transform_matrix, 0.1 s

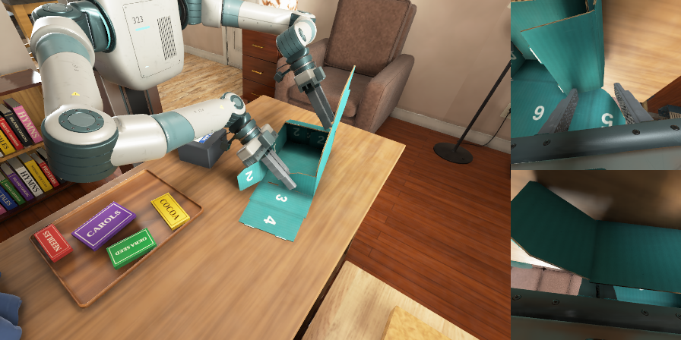R 680 -134 25, 74 3 -67, -5 100 0, 2. L 698 96 109, 64 -13 -76, -10 96 -24, 71. Base. Camera 839 -641 522, -36 67 -66, 87 49 2
right matrix: -0.669 -0.045 0.742 0.680 -0.031 0.999 0.033 -0.134 -0.743 -0.001 -0.670 0.025; gripper: 0.002
left matrix: -0.762 -0.098 0.640 0.698 -0.231 0.965 -0.127 0.096 -0.605 -0.244 -0.758 0.109; gripper: 0.071
base: 0.000 0.000 0.000

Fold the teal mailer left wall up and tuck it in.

right matrix: -0.700 -0.055 0.712 0.681 -0.044 0.998 0.034 -0.133 -0.713 -0.008 -0.701 0.005; gripper: 0.000
left matrix: -0.639 -0.099 0.763 0.701 -0.203 0.978 -0.042 0.079 -0.742 -0.182 -0.645 0.081; gripper: 0.066
